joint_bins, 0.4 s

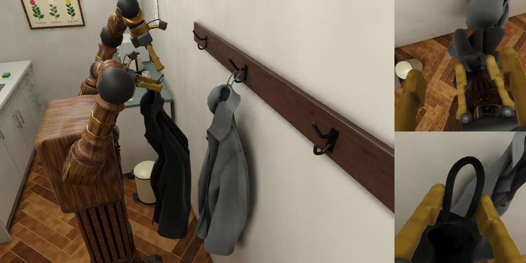R joints 153 13 94 123 -93 -95 109, 340 6 1593, 92 0 -38, 0 -100 0, 35. L joints 152 11 92 75 125 108 70, 352 22 1678, 38 0 -93, 0 -100 0, 88. Torso joints 679. Camera 213 -944 2003, 24 80 -55, 96 -30 0

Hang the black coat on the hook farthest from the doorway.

128 125 127 125 128 129 128 66 128 129 128 129 128 128 128 225 128
